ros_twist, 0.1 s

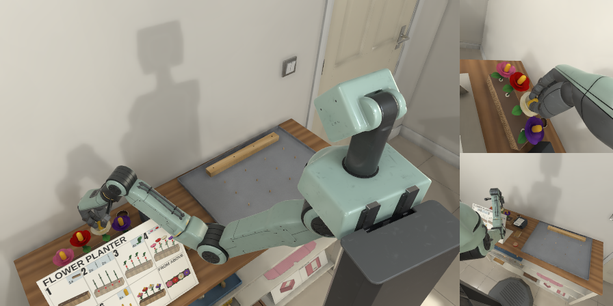R 542 531 208, 4 -1 -100, 64 77 2, 4, tips 19 45 148, 31 68 150, 7 69 150, -13 52 68. Base. Camera -337 438 1215, 68 -30 -67, -41 -91 -1

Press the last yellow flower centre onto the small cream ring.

twist: {linear: {x: 0.000, y: 0.000, z: 0.000}, angular: {x: 0.00, y: 0.00, z: 0.00}}
gripper: {position: 0.000}
thumb: {thumb_x: 0.002, thumb_y: -0.013, thumb_z: -0.001}
index: {index_x: 0.000, index_y: 0.000, index_z: 0.000}
middle: {middle_x: 0.009, middle_y: 0.009, middle_z: -0.001}
ring: {ring_x: 0.000, ring_y: 0.000, ring_z: 0.000}
cmd_vel: {linear: {x: 0.000, y: 0.000}, angular: {z: 0.00}}
